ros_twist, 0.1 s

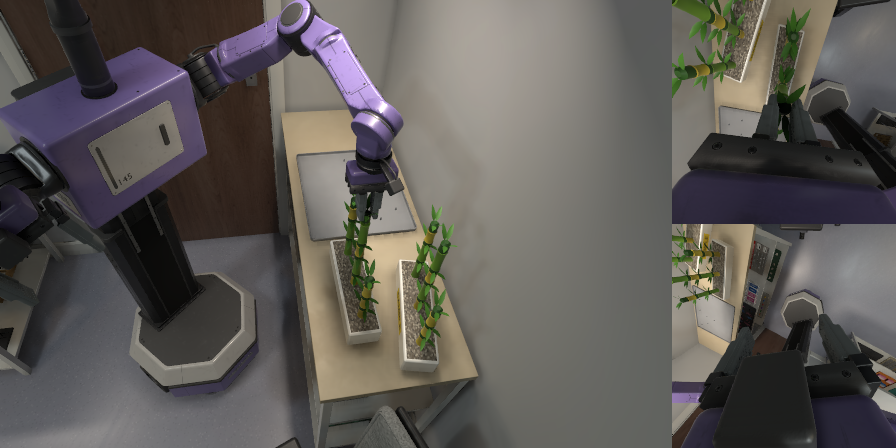R 401 -292 526, 14 26 -96, -17 -94 -28, 94. L 604 193 351, 10 -9 -99, -67 -74 0, 19. Base. Camera 856 -340 1014, -33 54 -77, 81 59 6

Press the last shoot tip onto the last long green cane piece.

right_twist: {linear: {x: 0.000, y: 0.000, z: 0.000}, angular: {x: 0.00, y: 0.00, z: 0.00}}
right_gripper: {position: 0.094}
left_twist: {linear: {x: -0.001, y: 0.000, z: -0.046}, angular: {x: 0.00, y: 0.00, z: 0.00}}
left_gripper: {position: 0.000}
cmd_vel: {linear: {x: 0.000, y: 0.000}, angular: {z: 0.00}}
